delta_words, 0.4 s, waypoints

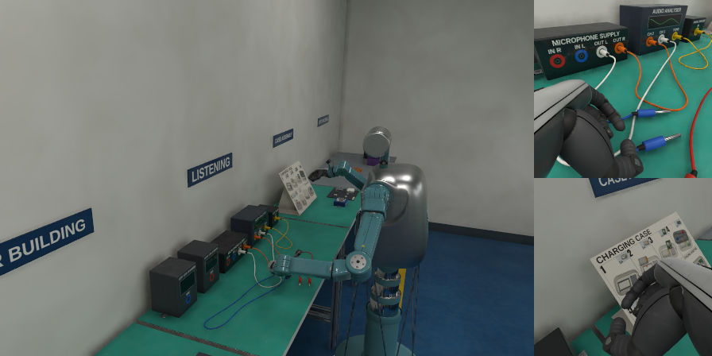R 261 624 2270, -83 55 -12, -14 0 99, 7, tips 18 31 106, 18 63 108, 6 44 74. L 83 857 1547, 41 75 51, 78 -1 -63, 7, tips 18 -31 106, 18 -63 108, 6 -43 74. Base. Camera 1710, 0 26 97, 100 -1 0

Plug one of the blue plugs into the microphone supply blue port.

R right 0 open 1t500500501i500500500m499500500 L right 20 down 32 away 26 tipnear 6 tipleft 5 open 1t500501500i501500500m500500500 B500500500
